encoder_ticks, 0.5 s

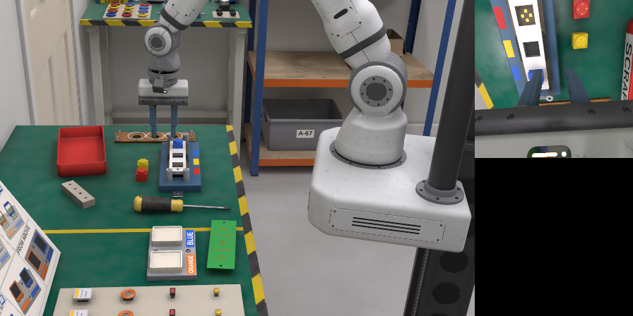R joints 4 30 116 0 33 70, 532 -34 89, 1 0 -100, 96 27 1, 34. Torso joints 500. Base. Camera 135 1241 691, 15 -88 -45, -98 -19 4
2095,2389,3369,2049,2428,2848,34,500,0,0,2048

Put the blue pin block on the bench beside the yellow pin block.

2138,2414,3423,2047,2349,2807,34,500,0,0,2048
